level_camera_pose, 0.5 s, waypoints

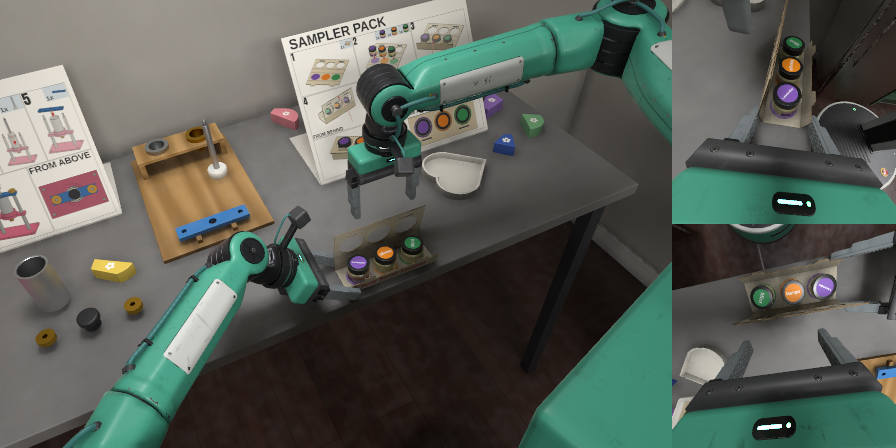R 50 613 665, 0 100 0, -91 0 -41, 97. L -26 700 569, 72 62 32, 40 1 -92, 70. Camera 716, -4 71 71, 100 5 0
R512653416500600500409500459097 L493675392572562532540501408070

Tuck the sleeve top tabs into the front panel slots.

R514653413 L493675392572562532540501408064
